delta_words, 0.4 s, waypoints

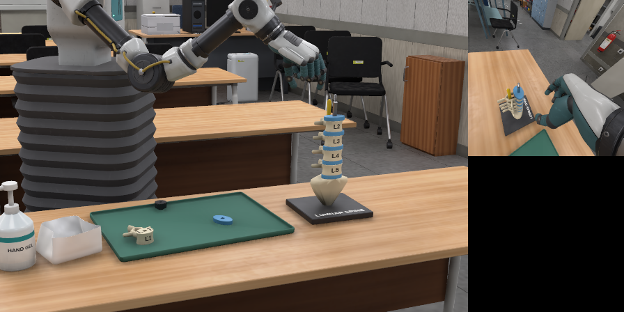R 170 234 1514, 18 94 31, 89 -2 -45, 32, tips 15 15 125, 15 79 125, 6 44 74, -10 40 66, -21 39 59. Base. Camera 575, 0 26 97, 100 -1 0

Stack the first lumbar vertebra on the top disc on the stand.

R left 142 down 59 near 58 ccw 21 tipleft 1t500500500i501501500m500500500r500500500l500500500 B500500500
